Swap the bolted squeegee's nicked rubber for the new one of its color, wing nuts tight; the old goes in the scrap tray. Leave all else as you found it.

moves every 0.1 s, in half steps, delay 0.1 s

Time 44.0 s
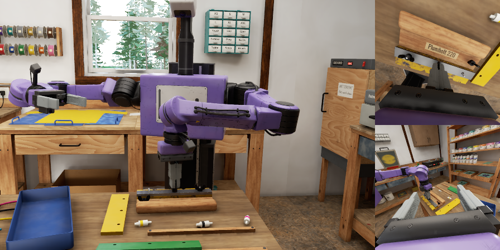C512 R413537496587507451452495413094e363541606 L489595483500600500407500464003e571547504

L503504500500356500500
L503504500500358500500
L501504501500358500500
L501502501501358501500
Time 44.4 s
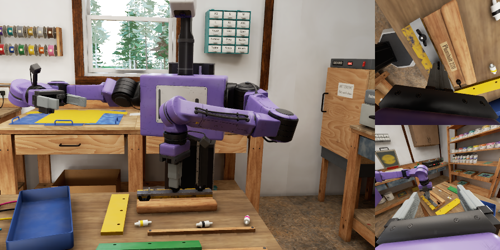C512 R413537496587507451452495413094e363541606 L489595483500600500461500408003e570553504

L501500501501356501500
L501500501501356501500
L501500501501356501500
L499500501500364500500e483546512
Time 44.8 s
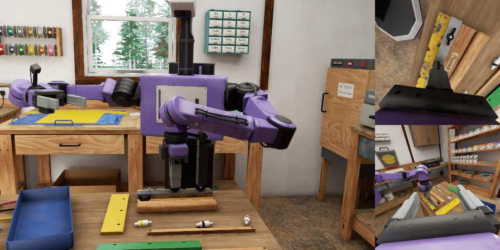C512 R413537496587507451452495413094e363541606 L490595483500600500538500408003e569558505

L499500501500402500500
hold
L499500501501478501500
hold
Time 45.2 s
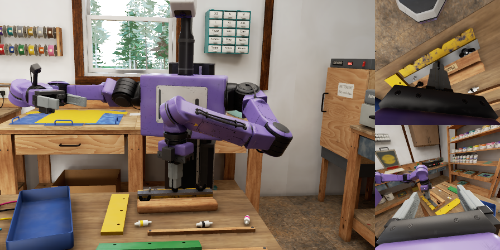C512 R414537496587507451452495413094e363541606 L490595483501600500584499446003e566564507

hold
hold
L499500501500550500540
L499500501500600500500
